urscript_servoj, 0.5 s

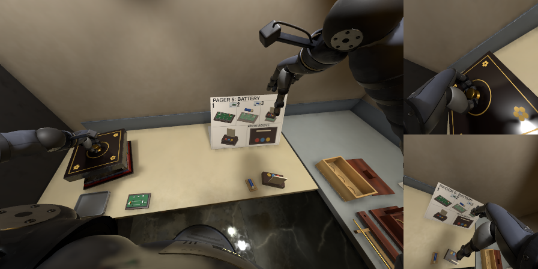R joints 88 35 -53 117 65 -113 66, 492 -127 447, 0 0 -100, 100 0 0, 96, tips 15 -12 123, 21 106 124, 4 106 125, -13 107 122, -28 104 102. L joints 31 107 -66 114 41 -33 77, 382 567 161, 0 4 -100, -87 -49 -2, 15, tips 15 -28 124, 23 -59 125, 6 -57 125, -10 -43 56, -22 -42 51. Torso joints 770. Base. Camera 126 15 678, 63 12 -76, 19 -98 0
servoj([1.5335, 0.6034, -0.9278, 2.0347, 1.1398, -1.9738, 1.1605]) # right
rq_move(0) # right
set_thumb([0.015, -0.012, 0.123]) # right
set_index([0.021, 0.106, 0.124]) # right
set_middle([0.004, 0.106, 0.125]) # right
set_ring([-0.013, 0.107, 0.122]) # right
set_little([-0.028, 0.104, 0.102]) # right
servoj([0.5368, 1.8633, -1.1598, 1.9877, 0.7086, -0.5804, 1.3462]) # left
rq_move(216) # left
set_thumb([0.015, -0.028, 0.124]) # left
set_index([0.023, -0.059, 0.125]) # left
set_middle([0.006, -0.057, 0.125]) # left
set_ring([-0.010, -0.043, 0.056]) # left
set_little([-0.022, -0.042, 0.051]) # left
set_torso([0.770])
set_base([0.000, 0.000, 0.0000])

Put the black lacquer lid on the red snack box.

servoj([1.5323, 0.6072, -0.9260, 2.0380, 1.1412, -1.9735, 1.1603]) # right
servoj([0.5057, 1.7476, -1.1856, 1.7657, 0.6867, -0.5144, 1.3357]) # left
rq_move(254) # left
set_thumb([0.016, -0.046, 0.119]) # left
set_index([0.022, -0.050, 0.122]) # left
set_middle([0.006, -0.048, 0.121]) # left
set_little([-0.021, -0.041, 0.051]) # left
